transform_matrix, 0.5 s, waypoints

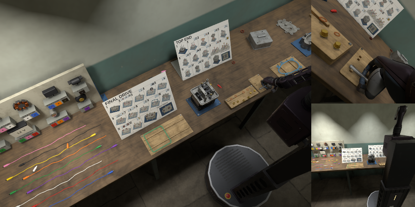R 375 -328 3, 0 -2 -100, 100 -1 0, 0, tips 15 30 89, 16 47 91, 6 37 55, -8 34 50, -18 33 45. Base. Camera -44 699 1407, 44 -20 -88, -49 -87 -5
matrix: 0.006 1.000 -0.003 0.375 1.000 -0.006 -0.022 -0.328 -0.022 -0.002 -1.000 0.003; gripper: 0.000; thumb: 0.015 0.030 0.089; index: 0.016 0.047 0.091; middle: 0.006 0.037 0.055; ring: -0.008 0.034 0.050; little: -0.018 0.033 0.045
base: 0.000 0.000 0.000

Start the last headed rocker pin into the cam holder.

matrix: 0.006 1.000 -0.002 0.376 1.000 -0.006 -0.023 -0.325 -0.023 -0.002 -1.000 0.049; thumb: 0.015 0.035 0.087; index: 0.017 0.041 0.088; middle: 0.006 0.038 0.053; ring: -0.008 0.034 0.049; little: -0.018 0.034 0.043
